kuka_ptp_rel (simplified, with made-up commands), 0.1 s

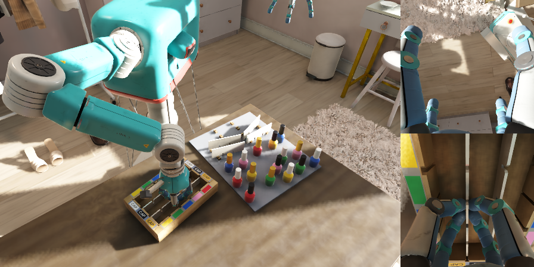R joints 56 111 -80 121 96 -59 -87, 299 -506 29, -1 1 -100, -34 94 2, 7, tips 0 -10 122, 10 0 122, 0 10 123, -10 0 122. L joints 115 57 -82 87 -63 98 -35, 476 194 302, 0 0 -100, 0 -100 0, 126, tips 0 73 123, 73 0 123, 0 -73 123, -73 0 123. Torso joints 374. Base. Camera 518 -907 692, -25 69 -68, 94 33 -1

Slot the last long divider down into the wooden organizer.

R: GRIP(18.6)
R: SET_thumb({thumb_x 0.0, thumb_y -1.8, thumb_z 0.6})
R: SET_index({index_x 2.1, index_y 0.0, index_z 0.5})
R: SET_middle({middle_x 0.0, middle_y 2.1, middle_z 0.0})
R: SET_ring({ring_x -1.6, ring_y 0.0, ring_z 0.5})
